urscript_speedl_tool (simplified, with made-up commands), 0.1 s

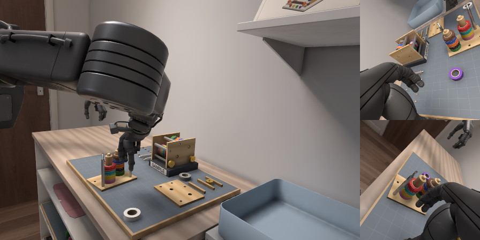R -139 266 657, 0 100 1, -51 -1 86, 53, tips 13 6 105, 20 72 106, 6 72 105, -9 34 55, -18 33 50. L -358 211 1009, 0 100 0, -96 0 27, 53, tips 12 -6 104, 20 -72 105, 6 -72 105, -8 -34 56, -18 -33 50. Base. Camera 401, 1 20 98, 100 -6 0

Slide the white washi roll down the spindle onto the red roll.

right: speedl(in_tool([0.013, -0.187, 0.145, 0.00, -0.01, 0.37]), a=5)
right: rq_move(88)
right: set_thumb([0.000, 0.000, 0.000])
right: set_index([0.000, 0.000, 0.000])
right: set_middle([0.000, 0.000, 0.000])
right: set_ring([0.000, 0.000, 0.000])
right: set_little([0.000, 0.000, 0.000])
left: speedl(in_tool([0.000, 0.000, 0.000, 0.00, 0.00, 0.00]), a=5)
left: rq_move(89)
left: set_thumb([0.000, 0.000, 0.000])
left: set_index([0.000, 0.000, 0.000])
left: set_middle([0.000, 0.000, 0.000])
left: set_ring([0.000, 0.000, 0.000])
left: set_little([0.000, 0.000, 0.000])
set_base([0.000, 0.000, 0.00])
